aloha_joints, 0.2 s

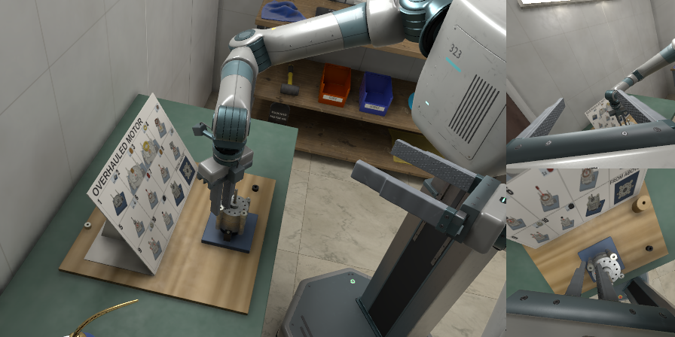R joints 57 33 -73 106 -117 95 134, 553 -149 950, 0 -1 -100, -92 -40 0, 25. L joints 30 27 24 143 -85 85 -15, 460 189 1391, 48 -87 -7, -85 -45 -27, 128. Torso joints 876. Base. Camera 840 541 1783, -34 -65 -68, -93 35 13
[0.515, 0.464, 0.422, 2.503, -1.478, 1.484, -0.262, 1.00, 0.998, 0.576, -1.274, 1.843, -2.045, 1.663, 2.330, 0.19, 0.876, 0.000, 0.000, 0.000]

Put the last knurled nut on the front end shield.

[0.515, 0.464, 0.422, 2.504, -1.478, 1.484, -0.262, 1.00, 1.037, 0.581, -1.252, 1.880, -1.998, 1.710, 2.336, 0.19, 0.876, 0.000, 0.000, 0.000]
